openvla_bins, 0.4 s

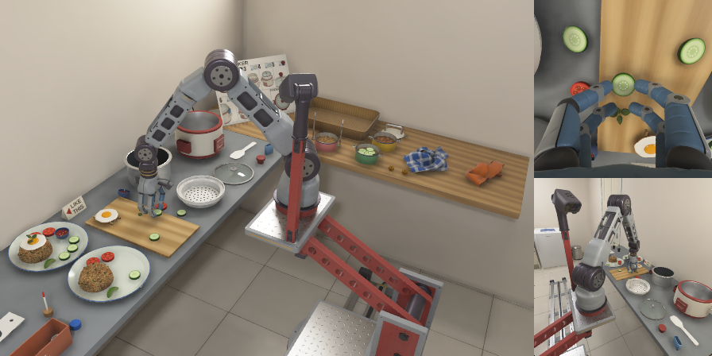R -415 113 1869, -4 84 54, -30 51 -81, 30, tips 18 -22 147, 18 24 147, -18 16 145, -18 -17 145. Base. Camera 1183, 4 -84 -55

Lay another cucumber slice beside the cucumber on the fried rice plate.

120 156 66 128 138 135 30 128 128 128 128 128 128 128 128 128 128 128 128 128 128 128
